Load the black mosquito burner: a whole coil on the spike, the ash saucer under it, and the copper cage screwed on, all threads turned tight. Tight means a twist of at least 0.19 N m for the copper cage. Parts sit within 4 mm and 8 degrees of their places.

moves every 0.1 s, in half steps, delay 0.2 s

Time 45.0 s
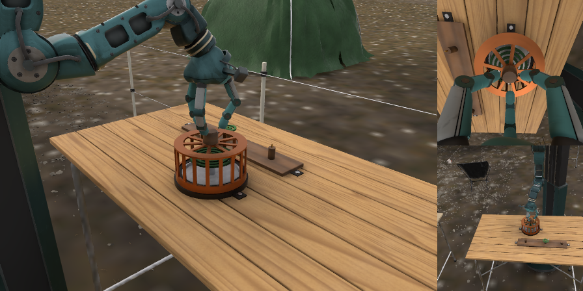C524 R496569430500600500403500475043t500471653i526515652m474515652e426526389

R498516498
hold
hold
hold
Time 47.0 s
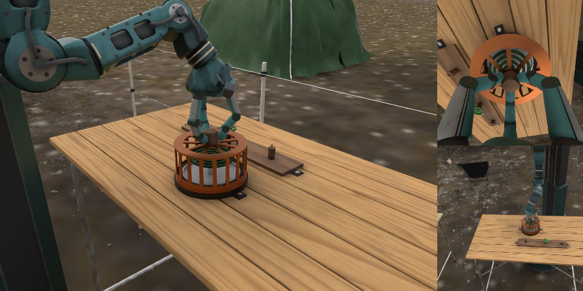C524 R496574430500600500401500511027t500478651i520512651m483510651e428526390

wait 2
R500498498t500517492i479487488m519489489
Rt500504498i495497498m505497498
R500496498t500499500i501500500m499500500
R500492498t500499500
R498482498t500499500i501501500m499501500
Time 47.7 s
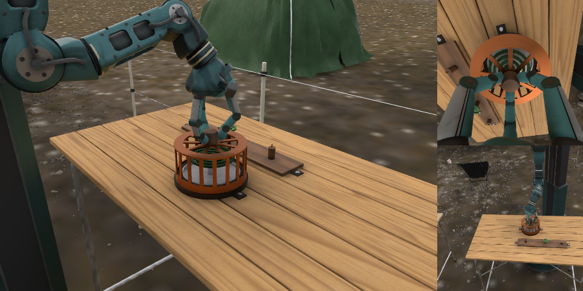C524 R496574430500600500400500506028t500478651i520512651m482510651e427526390

R496468498t500498500i502501500m499501500
R492448496t500493500i506504500m494504500
R486434493t500487500i511506500m488507500
R479428491t500483501i515509501m484509501
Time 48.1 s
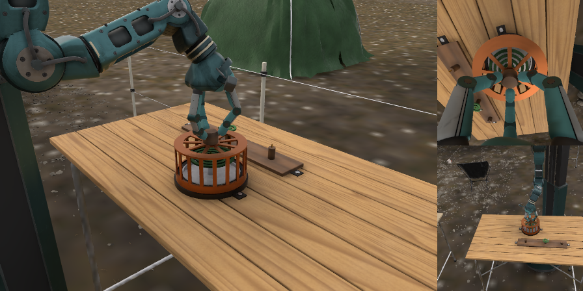C524 R496570429500600500400500506033t500475652i522513652m480512651e428526390

R473432486t500482501i517510501m482510501
R477448487t500483500i515509500m484509500
R485466491m489506500
R494482496i505503500
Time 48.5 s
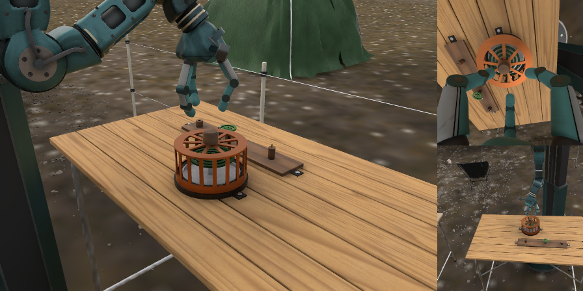C524 R492555427500600501400500506067t500458653i536521653m465520652e428526390

hold
hold
R500500500
hold
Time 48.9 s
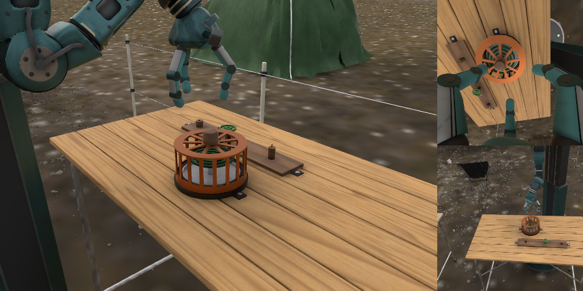C524 R490550426500600500400500506090t500447652i546527652m455526652e428526391

hold
hold
hold
hold
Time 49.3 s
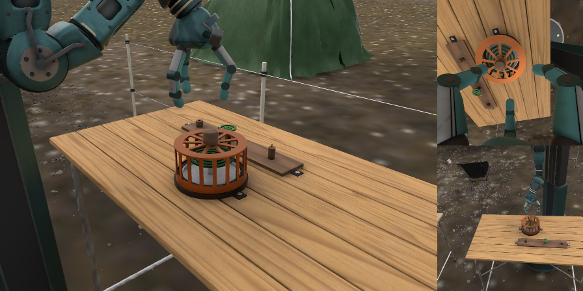C524 R490550426500600500400500506090t500446652i546527653m454526652e428526391

hold
hold
hold
hold
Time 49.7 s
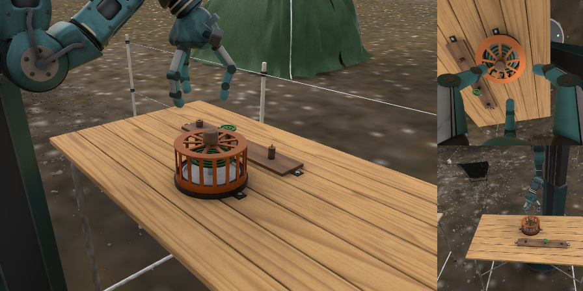C524 R490550426500600500400500506090t500446652i546527653m454526652e428526391

done
